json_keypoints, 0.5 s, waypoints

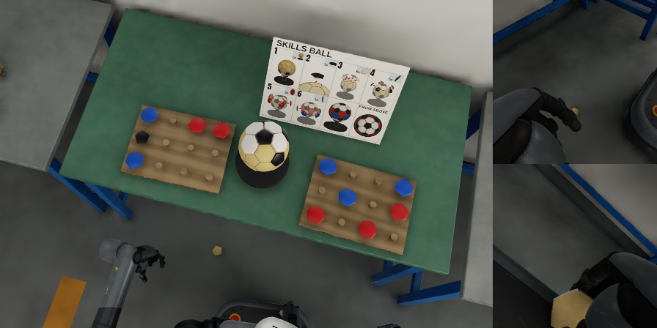R 190 -85 275, 1 0 -100, 100 2 1, 21, tips 17 28 123, 25 66 125, 6 66 124, -13 40 67. L 263 422 572, -53 -16 -83, -79 45 42, 41, tips 17 -7 124, 27 -85 125, 6 -44 75, -13 -40 67. Base. Camera 103 66 2334, 32 4 -95, 13 -99 0
{"right": {"points": [188.9, -84.9, 395.3, 169.4, -85.7, 275.1, 210.6, -85.0, 275.5], "thumb": [16.9, 28.2, 123.4], "index": [25.3, 66.3, 124.6], "middle": [5.6, 65.6, 124.4], "ring": [-13.1, 40.1, 67.1]}, "left": {"points": [326.9, 441.7, 671.6, 238.9, 436.2, 584.7, 286.7, 408.7, 559.3], "thumb": [16.5, -7.2, 123.7], "index": [27.0, -84.9, 124.6], "middle": [5.6, -44.0, 75.0], "ring": [-13.1, -40.1, 66.7]}, "base": [0.0, 0.0, 0.000]}

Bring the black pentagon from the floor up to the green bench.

{"right": {"points": [189.0, -85.0, 395.5, 173.5, -85.7, 275.4, 206.5, -85.2, 275.6], "thumb": [17.0, 30.9, 123.5], "index": [24.9, 61.5, 124.6], "middle": [5.6, 61.3, 124.4], "ring": [-13.1, 39.6, 66.8]}, "left": {"points": [326.9, 441.7, 671.6, 239.1, 436.1, 584.6, 286.6, 408.8, 559.4], "thumb": [16.7, -7.6, 123.6], "index": [26.7, -85.0, 124.6], "middle": [5.6, -44.0, 75.1], "ring": [-13.2, -40.0, 66.7]}}
